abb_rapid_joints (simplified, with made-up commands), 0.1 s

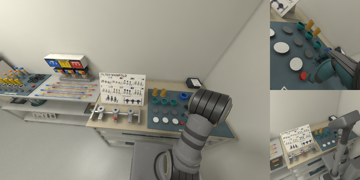R joints 5 26 -38 133 99 39 -129, 379 -175 878, 0 2 -100, 100 5 0, 36, tips 13 15 104, 18 64 106, 3 64 105. Torso joints 576. Base. Camera 19 167 1549, 68 8 -73, 11 -99 0
MoveAbsJ [5.2,25.9,-38.5,133.3,98.8,39.3,-128.8], v10, fine, tool0;
g_MoveTo 35.7;
Set_thumb [12.8,15.4,104.4];
Set_index [18.1,63.5,105.6];
Set_middle [3.1,64.0,105.2];
Set_torso [576.3];
Set_base [0.0,0.0,0.0];

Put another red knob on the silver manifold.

MoveAbsJ [7.9,32.4,-36.6,132.2,106.3,42.2,-135.3], v300, fine, tool0;
g_MoveTo 36.0;
Set_thumb [12.9,15.1,104.4];
Set_index [18.1,63.6,105.5];
Set_middle [3.2,64.0,105.1];
Set_base [-0.1,0.0,0.0];
